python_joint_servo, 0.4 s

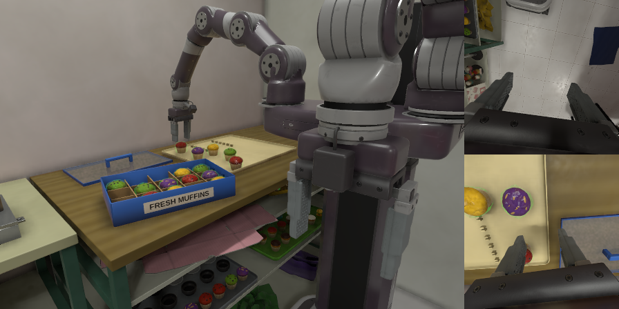R joints 89 50 13 79 1 34 -7, 72 -676 98, 1 -7 -100, 99 11 1, 56. L joints -2 31 15 98 0 36 2, 466 175 173, 0 0 -100, 0 100 0, 94. Torso joints 749. Base. Camera 747 283 358, -68 -67 -28, -70 72 -2
right.servo_j([1.555, 0.870, 0.234, 1.381, 0.026, 0.589, -0.120])
right.gripper.move(0.056)
left.servo_j([-0.032, 0.534, 0.267, 1.714, 0.000, 0.628, 0.031])
left.gripper.move(0.094)
torso.move(0.749)
base.move(0.000, 0.000, 0.000)

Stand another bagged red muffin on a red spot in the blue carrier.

right.servo_j([1.638, 1.140, 0.082, 1.007, 0.010, 0.818, -0.085])
